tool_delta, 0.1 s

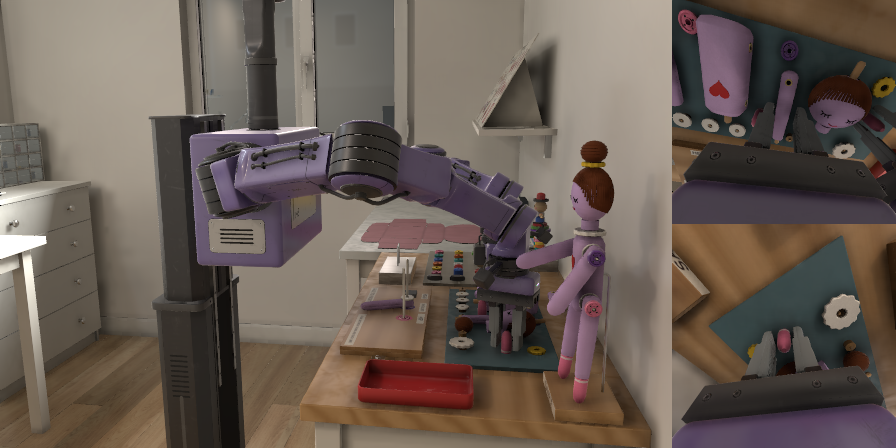R 289 408 1036, 0 100 1, -85 0 52, 27. L 306 385 1176, 0 100 0, -14 0 -99, 29. Base. Camera 438, 0 19 98, 100 2 0

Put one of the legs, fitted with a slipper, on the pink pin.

R500500500 L499501517500500500500 B500500500
